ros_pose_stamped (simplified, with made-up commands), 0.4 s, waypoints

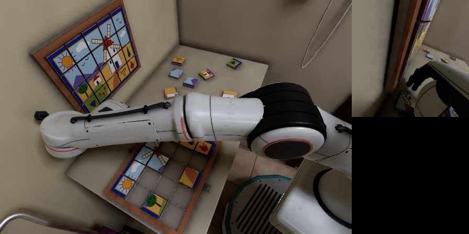R 760 327 884, 29 4 -95, 29 -95 5, 67, tips 21 22 177, 34 111 178, 9 110 178, -14 57 94, -30 56 85. Base. Camera 291 413 1437, 46 -39 -79, -72 -69 -8
pose: {position: {x: 0.7605, y: 0.3271, z: 0.8837}, orientation: {x: 0.977, y: 0.150, z: 0.151, w: 0.002}}
gripper: {position: 0.0672}
thumb: {thumb_x: 0.0209, thumb_y: 0.0220, thumb_z: 0.1767}
index: {index_x: 0.0336, index_y: 0.1105, index_z: 0.1781}
middle: {middle_x: 0.0089, middle_y: 0.1104, middle_z: 0.1778}
ring: {ring_x: -0.0142, ring_y: 0.0573, ring_z: 0.0937}
little: {little_x: -0.0302, little_y: 0.0557, little_z: 0.0848}
base: {forward: 0.0000, left: 0.0000, turn_left: 0.000}

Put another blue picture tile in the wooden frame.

pose: {position: {x: 0.7602, y: 0.3273, z: 0.8622}, orientation: {x: 0.976, y: 0.158, z: 0.150, w: 0.001}}
gripper: {position: 0.0558}
thumb: {thumb_x: 0.0209, thumb_y: 0.0283, thumb_z: 0.1767}
index: {index_x: 0.0336, index_y: 0.1040, index_z: 0.1781}
middle: {middle_x: 0.0089, middle_y: 0.1038, middle_z: 0.1778}
ring: {ring_x: -0.0142, ring_y: 0.0574, ring_z: 0.0931}
little: {little_x: -0.0298, little_y: 0.0556, little_z: 0.0845}
base: {forward: -0.0001, left: -0.0002, turn_left: 0.000}
